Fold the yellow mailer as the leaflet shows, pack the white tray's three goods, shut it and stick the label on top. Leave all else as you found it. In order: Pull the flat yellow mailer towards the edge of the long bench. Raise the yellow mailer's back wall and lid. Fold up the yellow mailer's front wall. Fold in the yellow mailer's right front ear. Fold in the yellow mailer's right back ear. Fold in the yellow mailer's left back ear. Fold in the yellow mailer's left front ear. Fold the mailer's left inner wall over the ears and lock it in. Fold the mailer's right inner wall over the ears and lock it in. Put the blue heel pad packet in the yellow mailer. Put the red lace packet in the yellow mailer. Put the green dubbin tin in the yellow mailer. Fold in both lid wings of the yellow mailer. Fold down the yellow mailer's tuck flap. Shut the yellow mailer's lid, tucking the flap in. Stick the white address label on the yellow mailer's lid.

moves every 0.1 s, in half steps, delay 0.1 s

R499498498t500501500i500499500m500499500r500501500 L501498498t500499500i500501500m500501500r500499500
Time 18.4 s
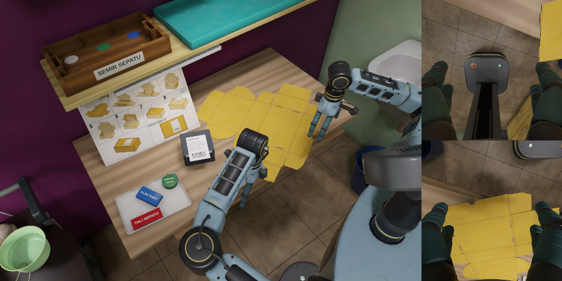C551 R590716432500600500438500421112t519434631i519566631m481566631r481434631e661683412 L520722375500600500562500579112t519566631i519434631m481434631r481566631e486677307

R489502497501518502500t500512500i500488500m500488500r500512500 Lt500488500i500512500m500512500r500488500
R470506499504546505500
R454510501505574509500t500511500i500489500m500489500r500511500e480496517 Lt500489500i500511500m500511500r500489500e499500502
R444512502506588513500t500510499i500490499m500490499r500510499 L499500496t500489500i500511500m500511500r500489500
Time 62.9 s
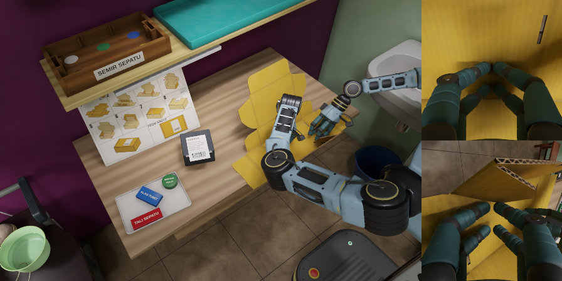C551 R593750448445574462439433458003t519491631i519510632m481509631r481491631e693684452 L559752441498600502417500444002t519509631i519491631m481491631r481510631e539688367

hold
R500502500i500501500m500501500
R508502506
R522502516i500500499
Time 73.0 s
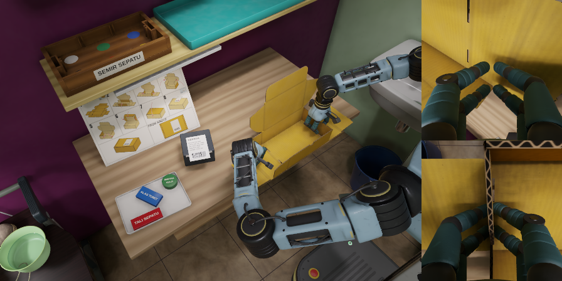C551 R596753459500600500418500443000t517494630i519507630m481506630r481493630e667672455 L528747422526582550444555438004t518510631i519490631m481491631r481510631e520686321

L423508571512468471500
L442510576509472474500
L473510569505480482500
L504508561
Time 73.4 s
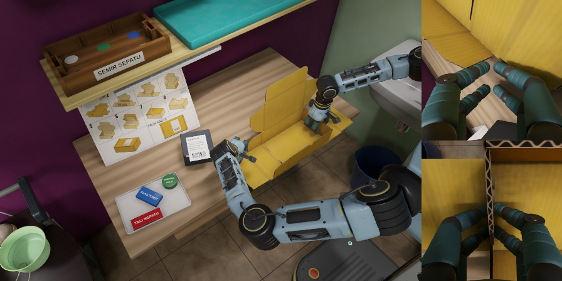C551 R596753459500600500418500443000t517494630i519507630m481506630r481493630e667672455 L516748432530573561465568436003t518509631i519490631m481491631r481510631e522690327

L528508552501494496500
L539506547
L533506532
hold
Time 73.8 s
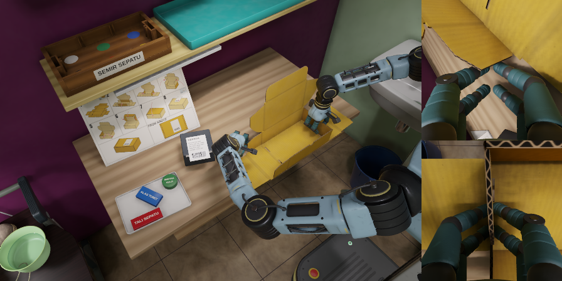C551 R596753459500600500418500443000t517494630i519507630m481506630r481493630e667672455 L520749441530572563469570435003t518509631i519490631m481491631r481510631e525693336

hold
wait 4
L503502503
L504502505
hold
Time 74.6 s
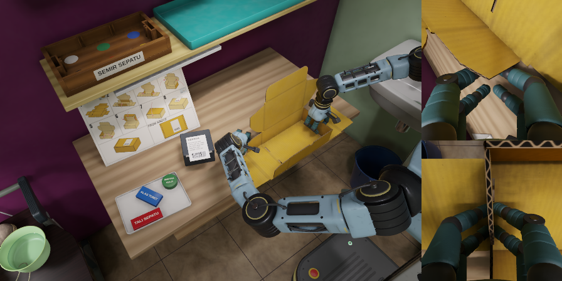C551 R596753459500600500418500443000t517494630i519507630m481506630r481493630e667672455 L520749442530572563469570435003t518509631i519490631m481491631r481510631e525693336

hold
hold
R502522499 L512502484504522499500
R502526499 L523504466507544496500
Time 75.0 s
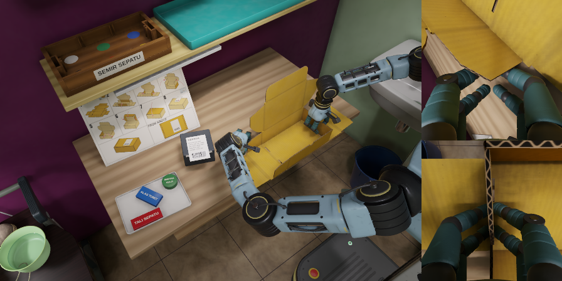C551 R596753459500600500418500443000t517494630i519507630m481506630r481493630e667672455 L521749442531572562468570436003t518509631i519490631m481491631r481510631e525693337

L540500452512556492500e502506493
L552496451514556490500
L565490459513546494500
L575484473511538503500
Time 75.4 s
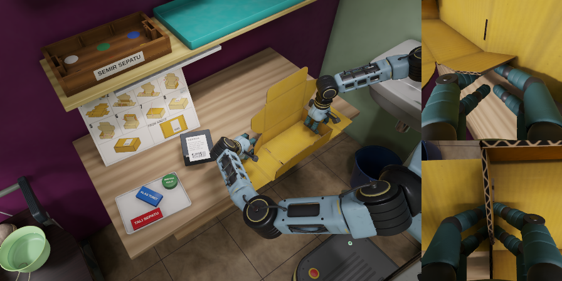C551 R595753459500600499418500443000t517494630i519507630m481506630r481493630e667672455 L529749434552566555454575453003t518509631i519490631m481491631r481510631e526695335

L582484494512530511500
L586488514509524516500
L585504531503514518500
L579514541496506520500i500498501
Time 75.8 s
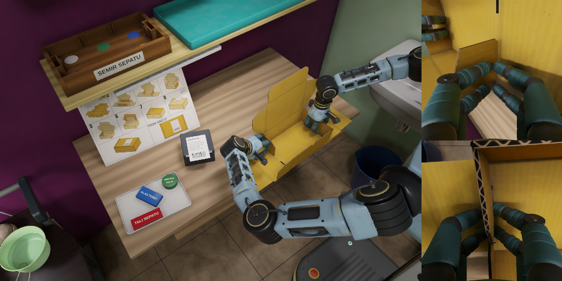C551 R595753459500600500418500443000t517494630i519506630m481506630r481493630e667672455 L540747433555567551444574463001t518509631i519492630m481495629r481510631e526695333

L576522544493502519500m500491504
L561522542493500517500m500488506
L538514528m500490504
L517508516m500492503
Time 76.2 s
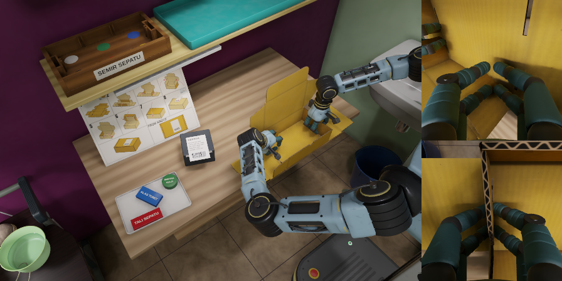C551 R595753459500600500418500443000t517494630i519506630m481506630r481493630e667672455 L552750440548574548436566462003t518509631i519490631m481491631r481510631e528696339

Lm500494502
Lm500496501
Lm500498501
Lm500499500
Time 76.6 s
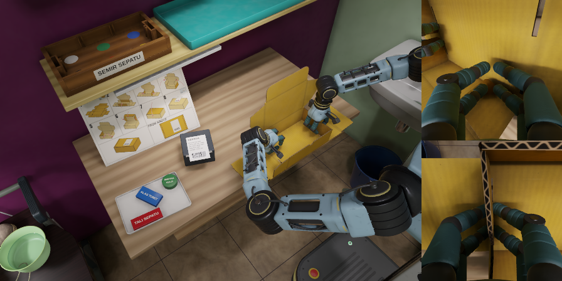C551 R595753459500600500418500443000t517493630i519506630m481506630r481493630e667672455 L552751441547574548435566462003t518509631i519490631m481486633r481510631e528696340

L498502499m500501500
L492500494498500499500
L475500478497502497500m500502499
L455500463494502494500m500503499e486488475
L439500450493504492500e484486467
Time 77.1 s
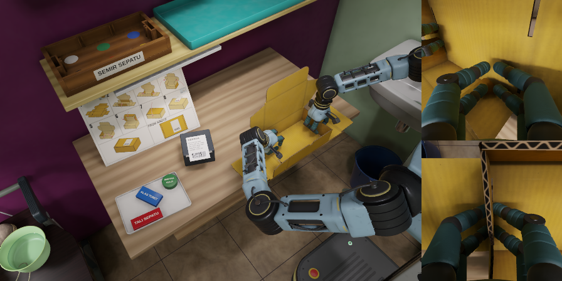C551 R595753459500600500418500443000t517493630i519506630m481506630r481493630e667672455 L551751439548574547436566461003t518509631i519490631m481487633r481510631e528696339

L430498442493504490500m500503499e483484465
L425496433495506489500
L422494423494504487500
L430492413496502487500
